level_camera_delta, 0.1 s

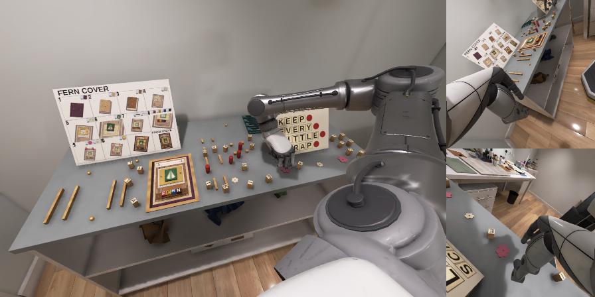R 220 489 471, 12 99 4, 47 -2 -88, 25, tips 15 21 122, 17 78 123, 7 47 80, -11 43 71. L -600 386 41, 0 100 0, -42 0 -91, 11, tips 15 -31 134, 17 -69 136, 7 -47 80, -11 -44 71. Base. Head -35 41. Camera 540, 0 66 75, 100 0 0

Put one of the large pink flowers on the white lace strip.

R523510507501499499501t500502500i500502500m500500500r500501500 L500500500500500500501t499500500i500500500m499500500r500500500 E501500
